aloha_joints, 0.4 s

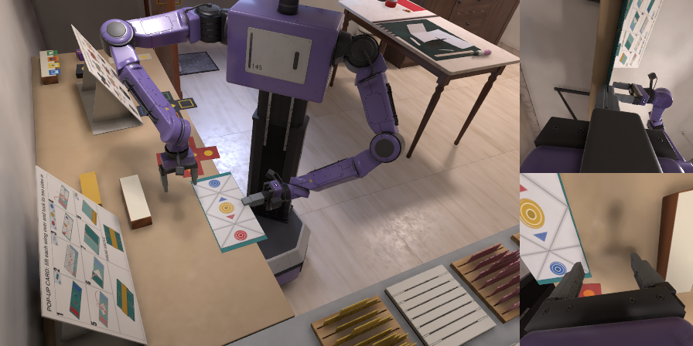R joints 89 52 62 112 57 74 1, 429 -206 861, 0 0 -100, 66 -75 0, 84. L joints 38 36 68 90 -115 63 38, 380 6 801, 66 -75 0, 0 0 100, 1. Torso joints 829. Base. Camera 1204 221 1726, -72 -16 -68, -29 95 8
[0.665, 0.633, 1.182, 1.577, -2.010, 1.107, 0.655, 0.01, 1.551, 0.902, 1.074, 1.952, 0.988, 1.293, 0.021, 0.89, 0.829, 0.000, 0.000, 0.000]

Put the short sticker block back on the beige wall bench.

[0.664, 0.641, 1.188, 1.590, -2.007, 1.100, 0.651, 0.00, 1.588, 0.887, 1.101, 1.584, 1.210, 1.308, -0.406, 0.89, 0.826, 0.000, 0.000, 0.000]
